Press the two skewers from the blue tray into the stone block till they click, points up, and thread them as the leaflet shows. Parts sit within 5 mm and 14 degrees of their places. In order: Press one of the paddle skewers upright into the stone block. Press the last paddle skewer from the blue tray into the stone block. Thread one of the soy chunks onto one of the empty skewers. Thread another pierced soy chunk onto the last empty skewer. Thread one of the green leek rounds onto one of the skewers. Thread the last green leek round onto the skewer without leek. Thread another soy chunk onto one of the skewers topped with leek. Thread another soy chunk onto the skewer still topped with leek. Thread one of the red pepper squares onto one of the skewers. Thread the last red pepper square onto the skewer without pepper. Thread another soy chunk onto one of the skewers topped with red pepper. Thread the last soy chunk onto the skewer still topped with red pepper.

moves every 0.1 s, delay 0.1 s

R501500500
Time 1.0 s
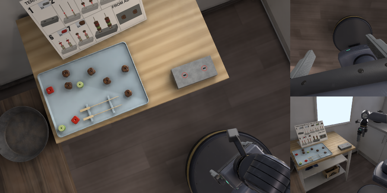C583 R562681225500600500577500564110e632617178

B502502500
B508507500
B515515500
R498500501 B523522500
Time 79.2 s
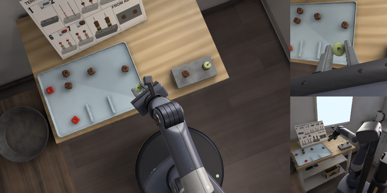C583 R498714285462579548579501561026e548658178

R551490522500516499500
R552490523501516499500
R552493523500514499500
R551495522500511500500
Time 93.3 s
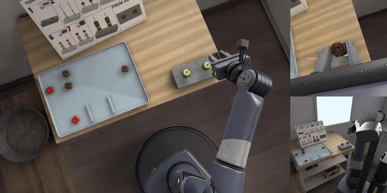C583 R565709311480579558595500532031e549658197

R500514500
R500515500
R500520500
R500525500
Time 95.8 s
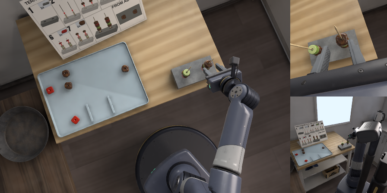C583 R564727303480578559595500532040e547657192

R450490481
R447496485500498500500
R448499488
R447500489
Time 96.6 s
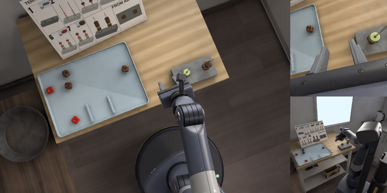C583 R520722290479579558594499535044e547658175

R446502491500498501500
R446502490
R447503491500498501500
R446503491
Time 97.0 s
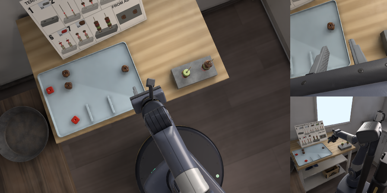C583 R496723286478579557593500536044e548657180

R446503491500498500500
R446503492
R447504494500498501500
R446506497
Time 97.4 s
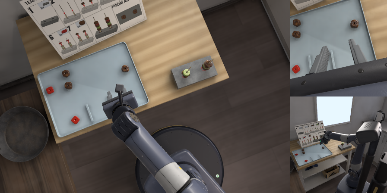C583 R472724283477579557592499538044e542657189

R447507500
R447509504500498500500
R449512509
R453515516500498501500
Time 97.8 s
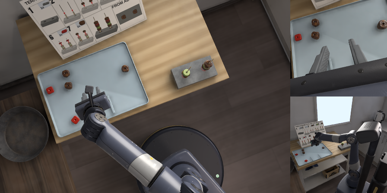C583 R448728283476579557592499540044e527660200

R458518524500498501500
R463520530
R466522534
R469522535500499501500
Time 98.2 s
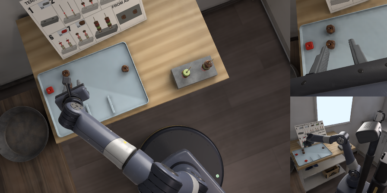C583 R429736293475579556591500542044e510668211

R473520534
R479516528
R486510518
R494504510
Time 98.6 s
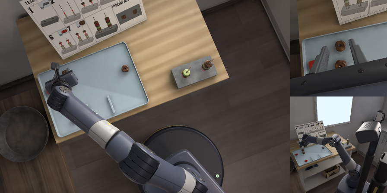C583 R417744306474579555591500542044e496681223

hold
hold
hold
hold
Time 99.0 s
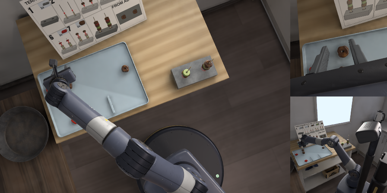C583 R414746309474579555590500543044e495683225

hold
R502499500
R503498500
hold
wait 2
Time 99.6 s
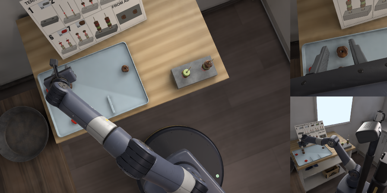C583 R415746310474579555590500543044e495683225

R501504500
R501509500
R501516500
R501520499
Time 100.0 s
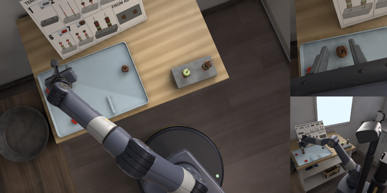C583 R415749310474579556590500543044e495683225

R501520499
R500515499
R501513500
R501509500
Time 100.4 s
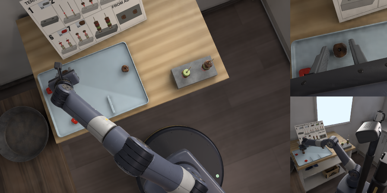C583 R414758309474579555590500543044e493685226

R502504500
R501501499
hold
hold
R501499500500500500484
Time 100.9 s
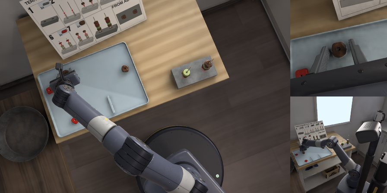C583 R415760310474579556590500543044e493686227

hold
hold
hold
hold
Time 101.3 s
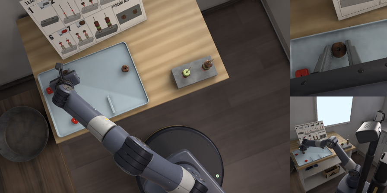C583 R415760310474579555590500543031e493686227

hold
R501492499500500500496
R502483499
R505470500
R510460500
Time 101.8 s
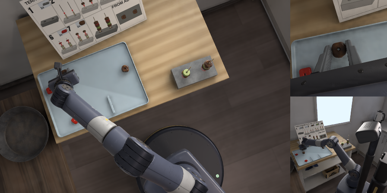C583 R415755309474579555590500543031e493685226

R523459499
R537461499500501500500
R546467499
R550473499500502500500
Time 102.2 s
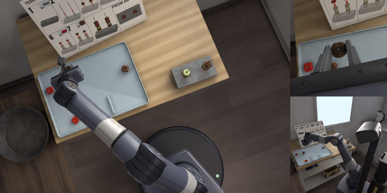C583 R426738309474579556591500542031e502676222

R551478499
R551480498500502500500
R554482498
R554484499499502499500
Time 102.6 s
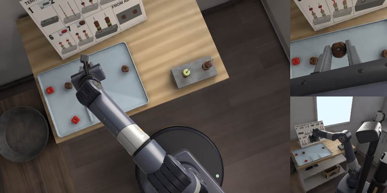C583 R446729308475578557592500540031e518666214

R553484499
R554484499500502500500
R553484498500502500500
R553484498500502499500
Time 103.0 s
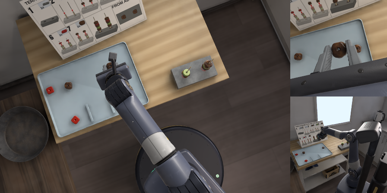C583 R472721307476579557593501538031e531660205

R554484499500502499500
R553485499500502500500
R554486499500502500500
R554486499500502499500
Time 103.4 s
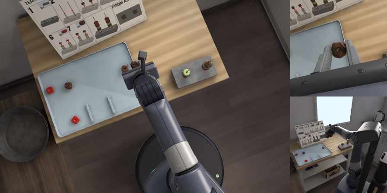C583 R493715306478579557593501536031e540658196

R554488499500502499500
R553489499500502500500
R555492498
R556494499500502499500
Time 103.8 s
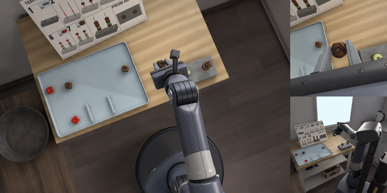C583 R519709305479579558594501533031e544657188

R552497499
R545499499
R532501499
R519502500
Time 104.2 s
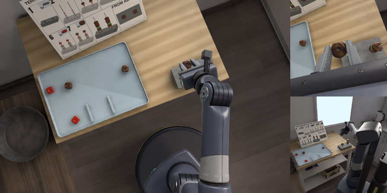C583 R539708304480579559595500532031e545657185

R509502500
R503501500
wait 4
R499500500
hold
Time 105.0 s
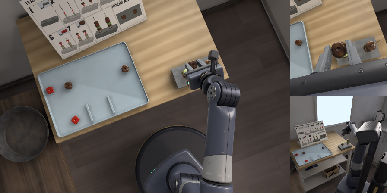C583 R544709304481579559595500532031e545657186

hold
R500500500
hold
R500501500
R500505500
R500509500
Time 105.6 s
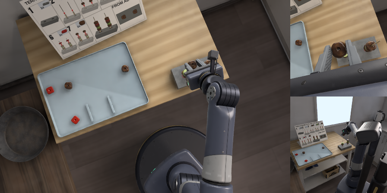C583 R544709304481579559595500532031e545657186

R500513500
R500516500
R500520500
R500525500
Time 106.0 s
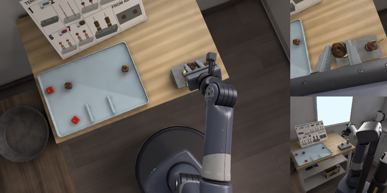C583 R544715304481579559595500532031e545657186

R500533500
R500537500
R500533500
R500523500
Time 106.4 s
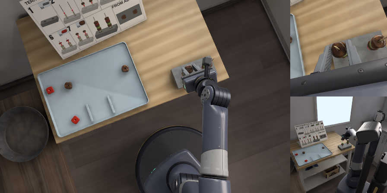C583 R544729304480579559595500532031e545657190

R500515499
R500511499
hold
R500501500
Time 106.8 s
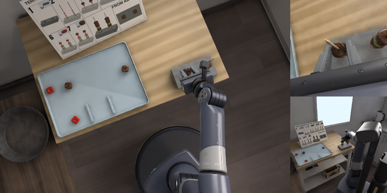C583 R544737304481579559595500532031e546657192

hold
hold
R500500500
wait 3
R500500500500500500515
R500500500500500500509
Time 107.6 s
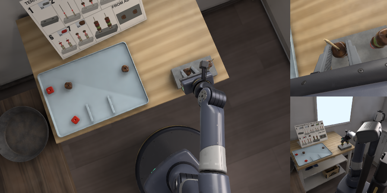C583 R544737304481579559595500532031e546657192

hold
hold
R501498499
R502494496
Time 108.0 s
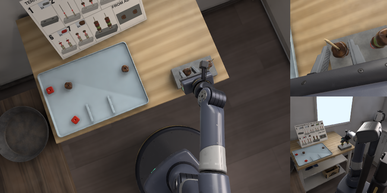C583 R544737304481579559595500532040e546657192

R503488490
R503478482
R496473475499499500500
R479479472499498500500
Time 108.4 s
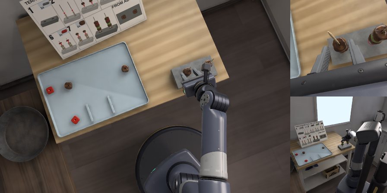C583 R545731299481579559595500532040e545657186

R463488473500497500503
R455496476500494500500
R452501479500492501500
R450505482500492501500
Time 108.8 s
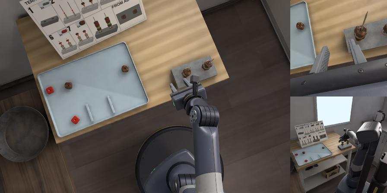C583 R533725289479579558594499535043e545658172

R449508484500492500500
R449509485499492500500
R449509485499492501500
R449510485500492501500
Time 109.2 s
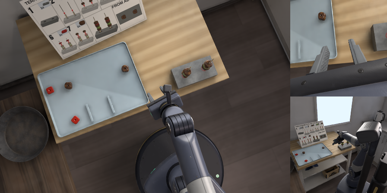C583 R509728281472579554588499547043e549659171

R449510486500492501500
R449510486500491501500
R449510486500491501500
R448510486500492501500
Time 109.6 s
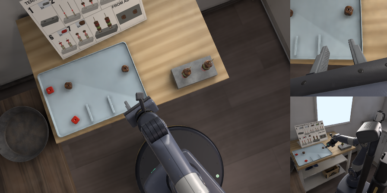C583 R487732275465579550582500557043e550658178

R449510486500492500500
R450511485500492500500
R450510486500492501500
R449511486499491501500
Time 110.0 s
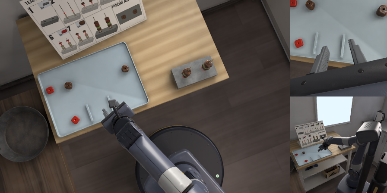C583 R464737269460579546575499566043e544657187

R449512485499492501500
R450512486500493501500
R452512486500494501500
R457511487500496500500
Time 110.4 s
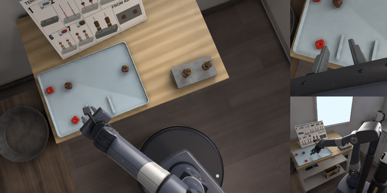C583 R442742263454579541567500575043e532659195

R464509490
R476507493
R487504496
R495501499
